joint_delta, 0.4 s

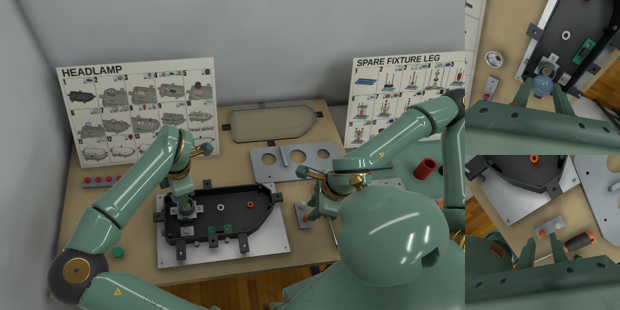R joints 132 30 -99 136 -103 83 -159, 372 -59 84, 10 15 -98, 86 -51 1, 30. L joints 134 51 -107 106 -109 110 -70, 520 254 117, 0 2 -100, -100 -3 0, 41. Torso joints 171. Base. Camera 89 314 902, 52 -24 -82, -37 -93 4

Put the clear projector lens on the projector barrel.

R500500500501499500501500 L477500502529499473543490
